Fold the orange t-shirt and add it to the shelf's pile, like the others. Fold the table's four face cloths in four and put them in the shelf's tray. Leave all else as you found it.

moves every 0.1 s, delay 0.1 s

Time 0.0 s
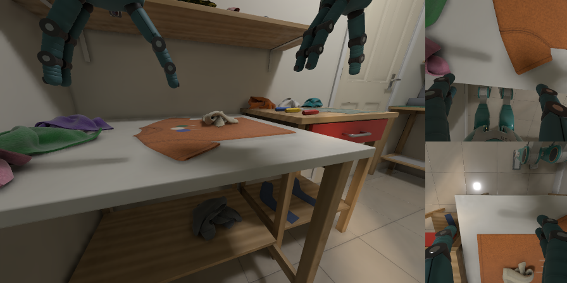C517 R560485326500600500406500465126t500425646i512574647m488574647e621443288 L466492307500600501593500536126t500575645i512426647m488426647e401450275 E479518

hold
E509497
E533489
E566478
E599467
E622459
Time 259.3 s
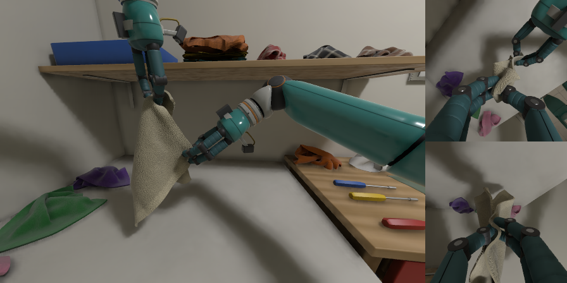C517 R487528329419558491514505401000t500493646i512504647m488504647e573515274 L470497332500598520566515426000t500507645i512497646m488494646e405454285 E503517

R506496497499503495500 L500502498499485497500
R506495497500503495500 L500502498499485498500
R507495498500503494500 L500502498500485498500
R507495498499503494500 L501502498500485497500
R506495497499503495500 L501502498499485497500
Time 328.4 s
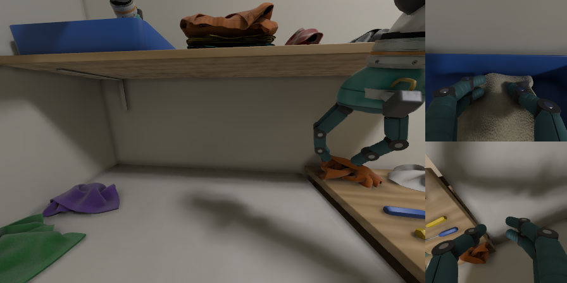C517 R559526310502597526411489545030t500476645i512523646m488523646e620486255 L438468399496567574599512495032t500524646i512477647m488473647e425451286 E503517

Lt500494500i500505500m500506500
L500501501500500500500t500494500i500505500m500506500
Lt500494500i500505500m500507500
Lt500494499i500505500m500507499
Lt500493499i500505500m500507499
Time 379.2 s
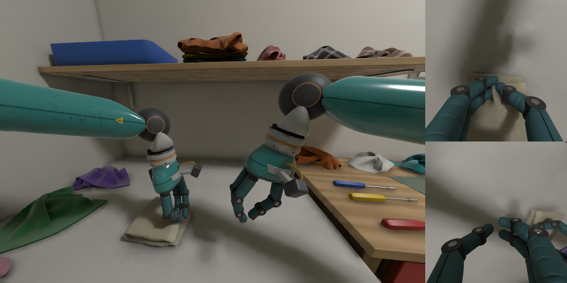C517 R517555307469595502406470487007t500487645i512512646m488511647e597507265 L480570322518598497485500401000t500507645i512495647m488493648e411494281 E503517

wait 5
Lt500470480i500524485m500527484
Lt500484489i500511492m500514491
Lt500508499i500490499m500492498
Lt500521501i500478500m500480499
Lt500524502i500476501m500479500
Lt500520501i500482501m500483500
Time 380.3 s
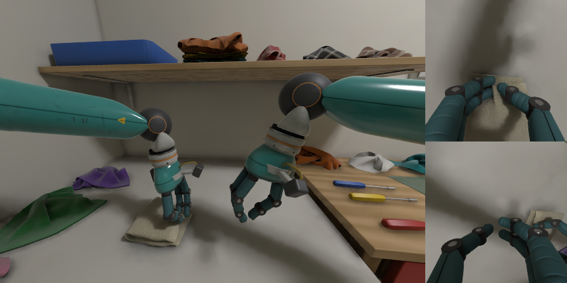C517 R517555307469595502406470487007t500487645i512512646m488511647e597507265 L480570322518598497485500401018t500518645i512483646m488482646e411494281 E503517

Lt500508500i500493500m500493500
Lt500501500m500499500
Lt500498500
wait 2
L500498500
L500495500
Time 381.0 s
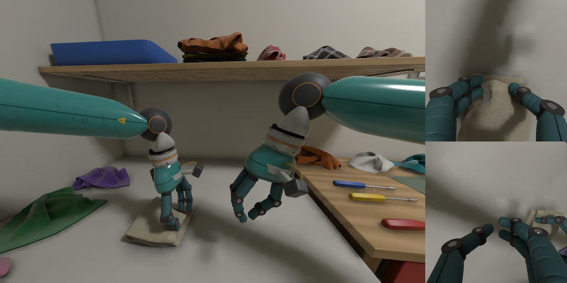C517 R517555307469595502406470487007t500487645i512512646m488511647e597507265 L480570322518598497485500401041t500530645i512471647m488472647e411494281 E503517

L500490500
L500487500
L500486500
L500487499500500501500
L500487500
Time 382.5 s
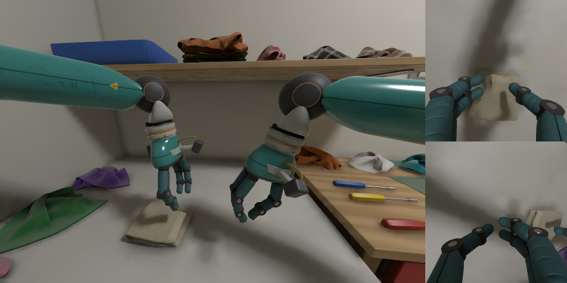C517 R517555307469595502406470487007t500487645i512512646m488511647e597507265 L480555322517599497485500401041t500530645i512471647m488472647e409487282 E503517

R499503507500502505500
R498504511500502508500
R497504514500502510500
R496506516500503511500
R495506517500503512500
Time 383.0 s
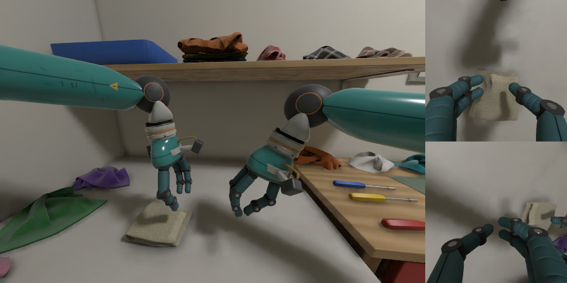C517 R515557314455589503411456491007t500487645i512512646m488511647e598511263 L480555322517599497485500401041t500530645i512471647m488472647e409487282 E503517

R495506517500503513500
R496506517499504513500
R496507517499504513500
R495506517500503513500
R496507517500503512500
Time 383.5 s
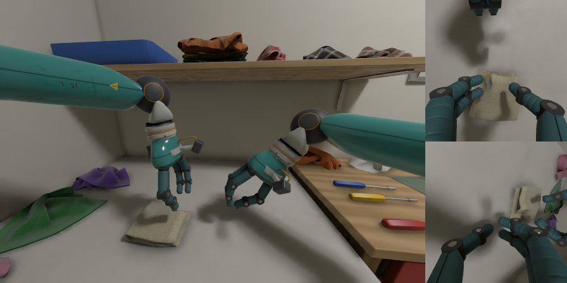C517 R512560323435576505424435498007t500487645i512512646m488511647e595518260 L480555322517599497485500401041t500530645i512471647m488472647e409487282 E503517

R495507517500504512500
R495506517500504513500
R495507517500503513500
R495507517500503512500
R495506517499503512500
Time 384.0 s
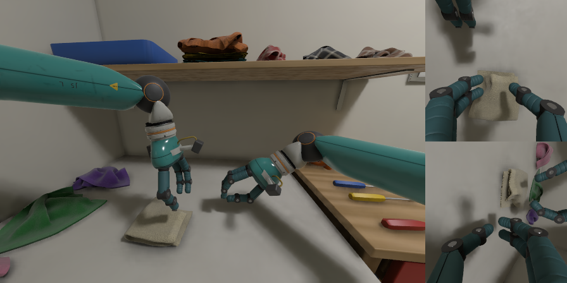C517 R509564333419558509442419503007t500487645i512512646m488511647e587524260 L480555322517599497485500401041t500530645i512471647m488472647e409487282 E503517

R495506516499503512500
R496505514500503511500
R497504511500503508500
R497503509500502506500
hold
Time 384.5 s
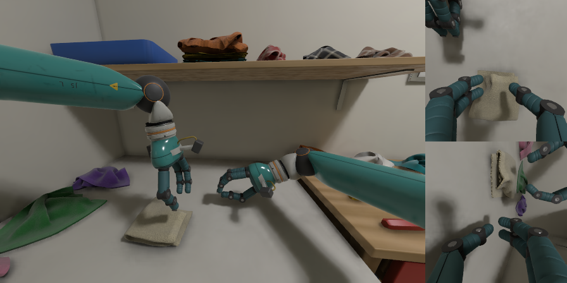C517 R507566340410543512458410506007t500487645i512512646m488511647e577525262 L480555322517599497485500401041t500530645i512471647m488472647e409487282 E503517

hold
hold
hold
R502499500 L500500500500497501500
R504498499 L500500499500494501500
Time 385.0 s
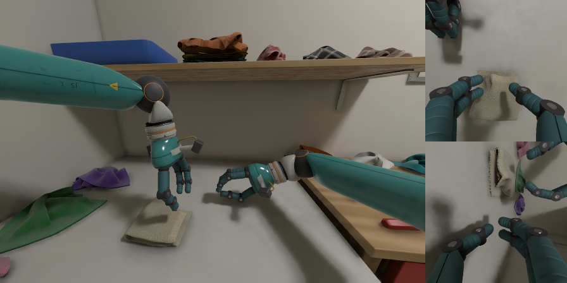C517 R507566340410542512458409506007t500487645i512512646m488511647e577525262 L480555322516599498486500401041t500530645i512471647m488472647e409487282 E503517

R507497498500500499500 L500500498501491502500
R509496497 L499501498501488503500
R509494497500500499500 L499501499500486503500
R510494497500500498500 L499501498500485503500
R510494496 L499500498500485503500
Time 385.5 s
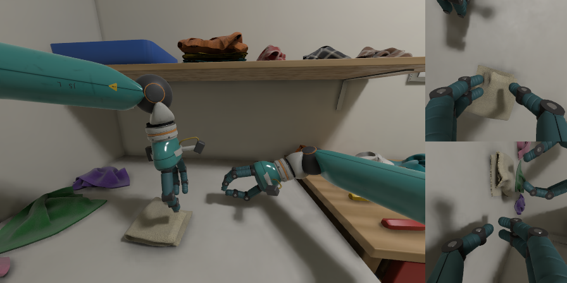C517 R511563339411545512456410506007t500487645i512512646m488511647e582525260 L480556321512599502509501400041t500530645i512471647m488472647e409486283 E503517

R510494495500500499500 L499501498500485503500
R510493495499500499500 L500501498500485504500
R511493496 L500501498501485504500
R510493496500500499500 L500501499501486503500
R510493495500500498500 L499502498500485503500
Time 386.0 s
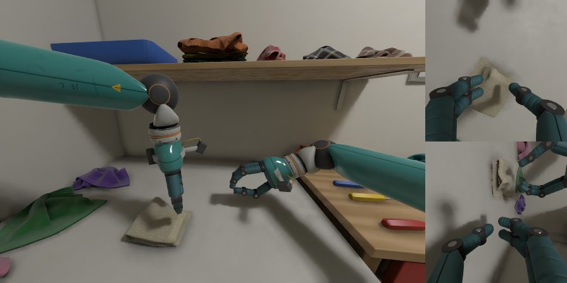C517 R517560337412546512454411506007t500487645i512512646m488511647e589525258 L479556320505600505537503407041t500530645i512471647m488472647e411486283 E503517

R510492495e515496496 L499502499500485504500
R511493494500500499500 L499502499500485504500
R511493494500500499500 L500502499500485503500
R510492495500500499500 L500501499501485503500
R510491495500500499500 L499502499500485504500
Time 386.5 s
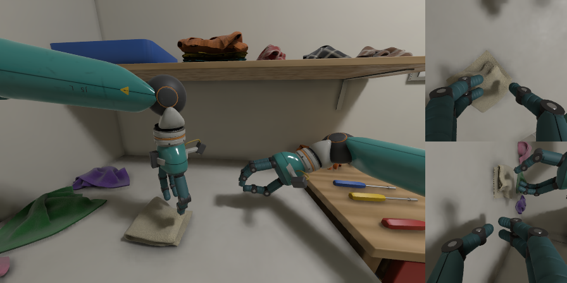C517 R522553338414549512452413507007t500487645i512512646m488511647e595521259 L478555324497600506562506422041t500530645i512471647m488472647e413484289 E503517

R510492494499500499500 L499502499500486503500
R511492494495503499500 L501502499501487502500
R510492494491506500500 L500503498501489503500
R510491493488508500500 L499503499501490502500
R510491492487508501500 L499504500501491502500
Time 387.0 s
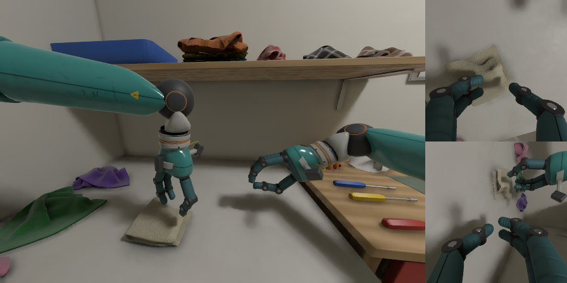C517 R528549334415552513451415521007t500487645i512512646m488511647e602519256 L478557323491599505578511439041t500530645i512471647m488472647e416485289 E503517

R511491492487508501500 L500505499501491502500
R511492493487508501500 L500506498501491502500
R510491492487508501500 L500506499501490502500
R510490491487508501500 L500506499501490502500
R510490491487508501500 L500506499501491501500
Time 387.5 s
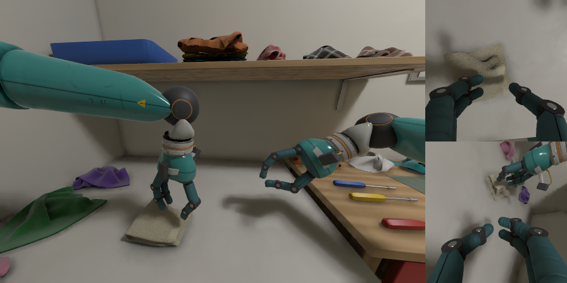C517 R534544330417554513458423548007t500487645i512512646m488511647e609516252 L477560323486599505588515454041t500530645i512471647m488472647e419487290 E503517

R511490491487508501500 L499507500501491501500
R511490491487509500500 L499508500501491502500
R510489491488509500500 L500508499501491502500
R510489491488508501500e513488493 L500508499501490502500
R511489490487508501500 L500509499501490502500
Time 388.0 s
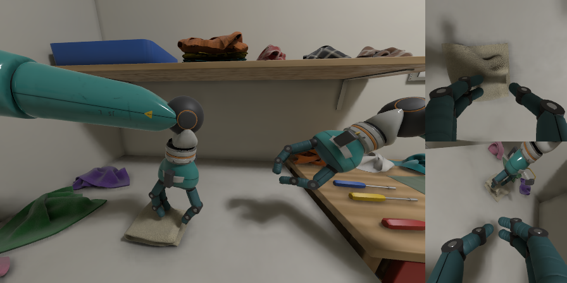C517 R540538324418556513468438572007t500487645i512512646m488511647e616511248 L477564322482598504594518471041t500530645i512471647m488472647e421490290 E503517

R510489490488508501500 L500509500502492502500
R509492491489507501500 L500508500501493501500
R507493493491505501500 L500506500501494501500
R505494495494504500500 L500504500501495501500
R502497497497502500500 L500503500
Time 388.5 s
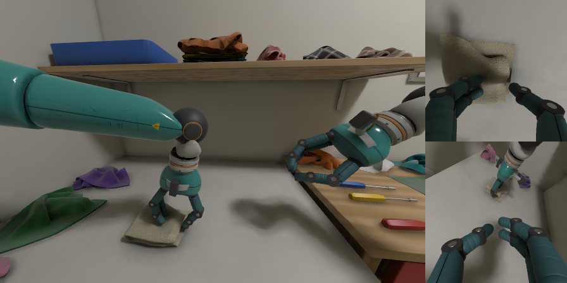C517 R545536316419558512478452585007t500487645i512512646m488511647e621509241 L478570318479598504596521484041t500530645i512471647m488472647e424494285 E503517

R501499499 L500501500
hold
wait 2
L500501500
L500502500
L499504500
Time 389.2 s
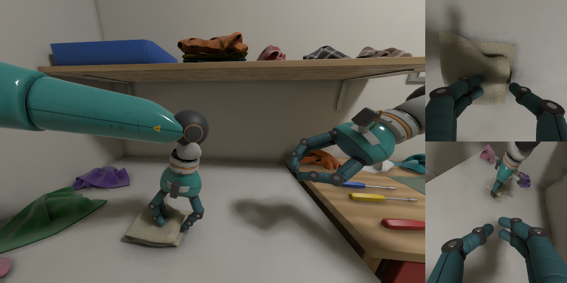C517 R545536316419558511478453586007t500487645i512512646m488511647e622509240 L478571318479598504597521484041t500530645i512471647m488472647e424494285 E503517

L499505500
L499505500500499500500
L499505500
L499505500
L500504500
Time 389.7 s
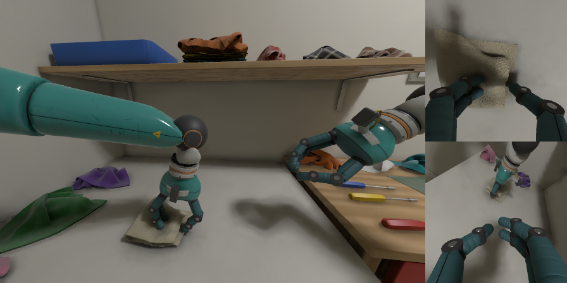C517 R545536316419558511478453585007t500487645i512512646m488511647e622509240 L477573318479598504597521485040t500530645i512472646m488472647e425496285 E503517

hold
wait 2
L500502499
hold
L499502500
hold
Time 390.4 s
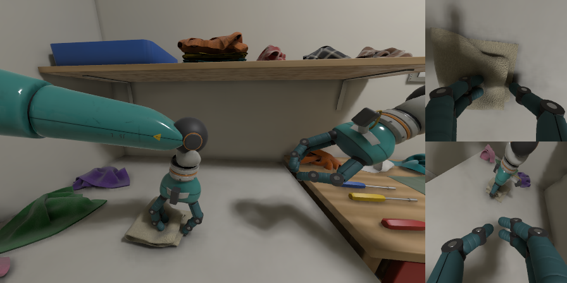C517 R545536316419558511478453585007t500487645i512512646m488511647e622509240 L477574318479598504597521485040t500529645i512472647m488472647e425496285 E503517

L499502500i500501501
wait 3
L500502500t500495500i500506500m500505500
hold
L500502500499500499500
L500502500t500495500i500506500m500505500
Lt500495500i500506500m500505500
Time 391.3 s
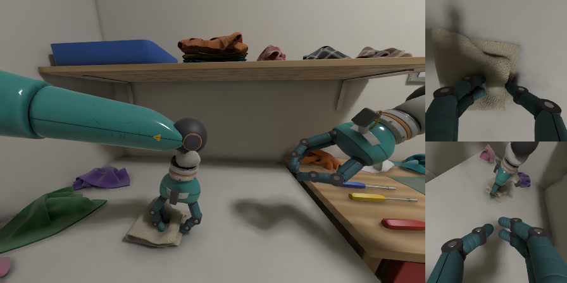C517 R545536316419558511478453585007t500487645i512512646m488511647e622509240 L477574318479598503597521485031t500524645i512476647m488476647e425496285 E503517

Lm500505500
L500503500t500495500i500507499m500506500
Lt500495500
Lt500495500i500502499m500506499
L501502499t500495500m500507499
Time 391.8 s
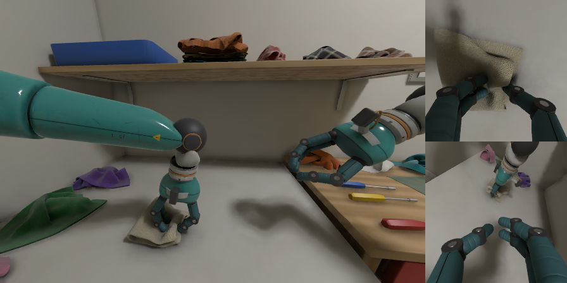C517 R545536316419558511478453585007t500487645i512512646m488511647e622509240 L477574318479598503597521485021t500517645i512479647m488480647e425496285 E503517

Lt500495500
Lt500495500i500501500
Lt500495500i500500501m500506499
Lt500495500
L500503500t500494499m500502499
Lt500494499
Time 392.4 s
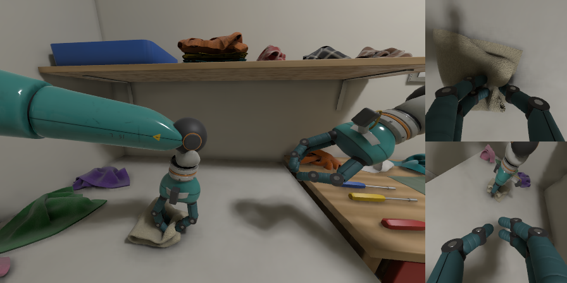C517 R545536316419558511478453585007t500487645i512512646m488511647e622509240 L477574318479598503597521485014t500511646i512478647m488482647e425496285 E503517

Lt500493499
Lt500496498i500503499m500504499
L500502500t500484492i500514496m500515495
Lt500473483i500524491m500525490
L500503500t500469478i500529488m500529486
Lt500472480i500526489m500527487
L500503500
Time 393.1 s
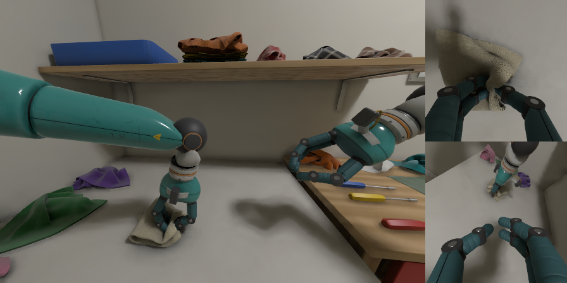C517 R545536316419558511478453585007t500487645i512512646m488511647e622509240 L477574318479598503597521485003t500504643i512483646m488484646e425496285 E503517

hold
L500502500
hold
hold
hold
L500503500
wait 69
R499500501498501501500t500493500i500507500m500507500 L499498500
R499500501497501501500t500485500i500515500m500516500 L497492500500500498500
R498500501497502501500t500480500i500520500m500521500 L495486501500500497500
R498500500496503502500i500516500 L494481502499500497500i500523490
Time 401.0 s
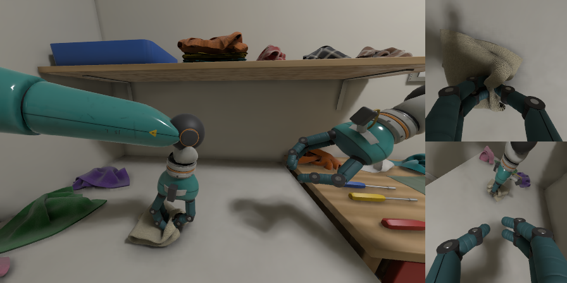C517 R545535316419557511480456587031t500475645i512523647m488523647e621509241 L476571318481598503597519485003t500504643i512483645m488485646e422494285 E503517

R497501500495503503500 L494477502499500496500
R498501501495503503500 L494476501499500496500
R497501500494503502500 L494476501499500496500
R497501500494503502500 L495476501499500496500
R497501500495504503500 L497475501499500496500
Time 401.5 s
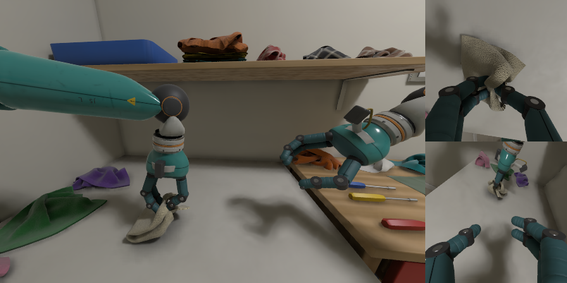C517 R543536316417554510487464593049t500466645i512533647m488533647e620510241 L473557319489599502598512485002t500504643i512484645m488485646e414488284 E503517

R498501500495504503500 L498476501500500496500
R498500500495502502500 L499476500501500496500
R498500501495502502500 L499476500502500495500
R498501500496502502500 L499475500503501493500
R498501500496502501500 L499476500503501493500
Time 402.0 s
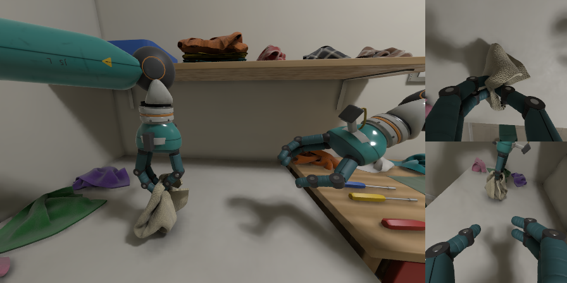C517 R542536316415552509494472596049t500466645i512533647m488533647e620511241 L472544319498600505599503484002t500504643i512484645m488485646e407481282 E503517

R498500500496502501500 L500476500503500494500
R499501500496502502500 L500475501504500494500
R499501500496501502500 L500476501504500493500
R498500500496501502500 L501476500503500493500
R498500500496502502500 L501476500503500493500
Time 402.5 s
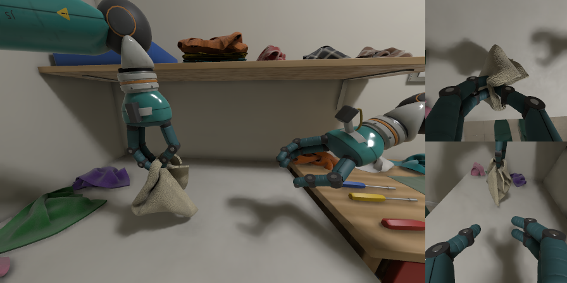C517 R541536316414550508497480598049t500466645i512533647m488533647e619511242 L473530319511599512598491484002t500504643i512484645m488486646e400476279 E503517

R499501500496502501500 L501476500503500493500
R499501500496502501500 L501476499503500493500
R498500500497502502500 L502475500503500493500
R499501500497502502500 L503477500503501494500
R499500500497501501500 L502479500503501495500
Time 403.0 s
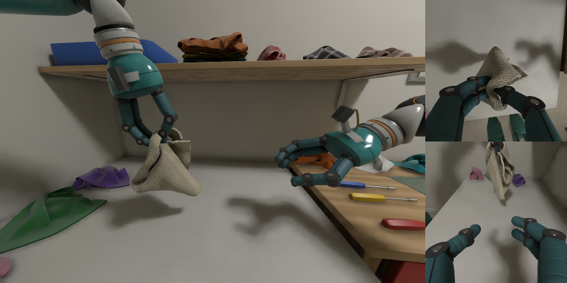C517 R540536316412548508502486599049t500466645i512533647m488533647e619512242 L474517319523596518596480483002t500504643i512485645m488486645e394472276 E503517

R500500500497501501500 L502483500502500495500
R500500500498501501500 L502488500502500496500
L501494500
hold
hold
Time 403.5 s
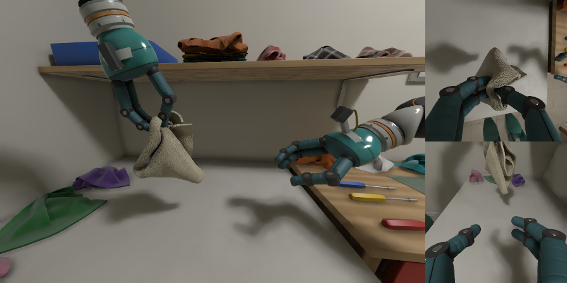C517 R540536316412547507503489599049t500466645i512533647m488533647e619512242 L475511319528594521595476482001t500504643i512485645m488486645e393470275 E503517

hold
hold
hold
hold
hold
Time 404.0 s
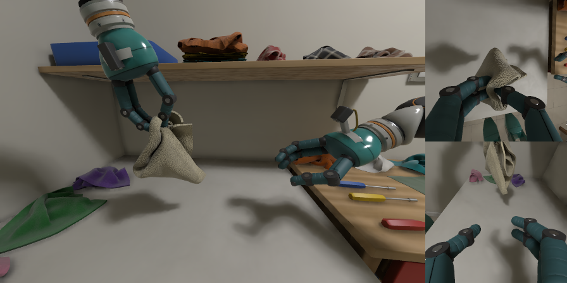C517 R540536316412547507503489599049t500466645i512533647m488533647e619512242 L475511319528594521595476482001t500504643i512485645m488486645e393470275 E503517

R497495501501499500500t500505500i500495500m500495500
R494489503502498500500
R491483504504497499500t500505500i500495500m500495500
R489479504505496499500t500505500i500495500m500495500
R487477504505496499500t500505500i500495500m500495500
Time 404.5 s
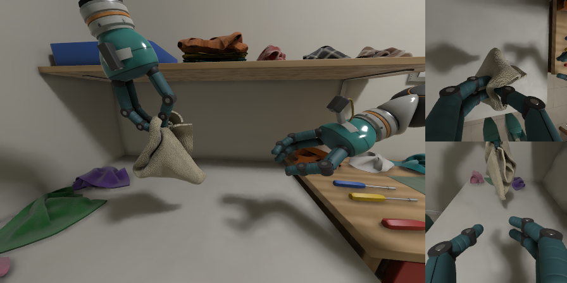C517 R537529318412547506498484599039t500472645i512527647m488528647e617510246 L475511319528594521595476482001t500504643i512485645m488486645e393470275 E503517

R486477504506496499500t500501500i500499500m500499500
R485478504506495499500t500508498i500494499m500494499
R485479504506495499500t500502500i500498500m500498500
R484481504506495499500t500507498i500494499m500494499e494489513
R483483503506495498500t500498501i500500501m500500501
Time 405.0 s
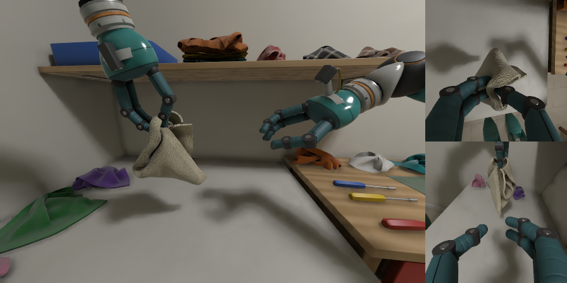C517 R528517319413549504489473596027t500478645i512522646m488522646e614505253 L475511319528594521595476482001t500504643i512485645m488486645e393470275 E503517

R483484504507496498500
R483487503506496499500
R483488503506495499500i500501500m500501500
R482490503506495499500
R482492502506495499500
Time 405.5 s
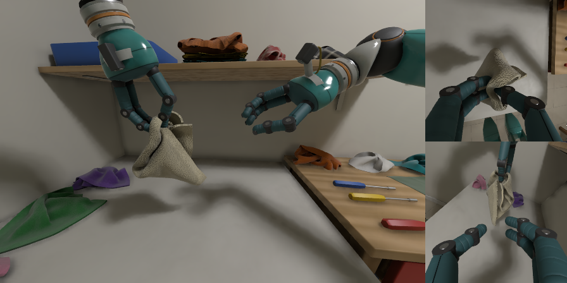C517 R519510321414551502480462590030t500476645i512523647m488523647e609502260 L475511319528594521595476482001t500504643i512485645m488486645e393470275 E503517

R481494502506495499500
R481495502506496499500
R481497501506496499500
R481498501504497499500
R480500501502499499500
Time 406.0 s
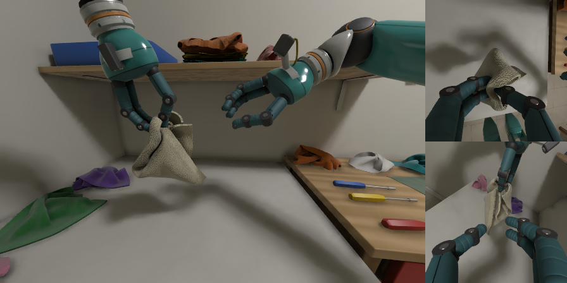C517 R508508322415552500472454584030t500476645i512523647m488523647e602501265 L475511319528594521595476482001t500504643i512485645m488486645e393470275 E503517

R479502501501500500500
R479503501
R480504501
R480505500
R484505500
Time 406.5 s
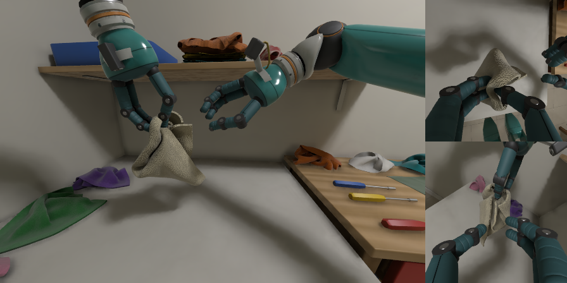C517 R497510322415552501472453584030t500476645i512523647m488523647e595502269 L475511319528594521595476482001t500504643i512485645m488486645e393470275 E503517

R489504500
R494502500
hold
hold
hold
R499502500
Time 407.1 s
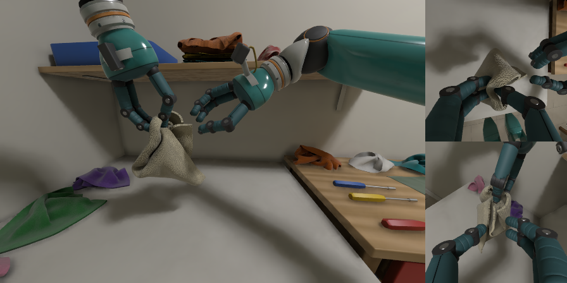C517 R494511322415552501472453584030t500476645i512523647m488523647e593502270 L475511319528594521595476482001t500504643i512485645m488486645e393470275 E503517

R497504500
R494506500
R493506500
R492507500500499499500
R492508500
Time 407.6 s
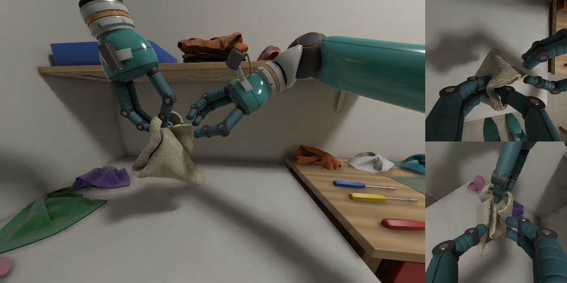C517 R491514322415552500471453584030t500476645i512523647m488523647e591504270 L475511319528594521595476482001t500504643i512485645m488486645e393470275 E503517

R492508500
R493508500
R494506500
R495503500
hold
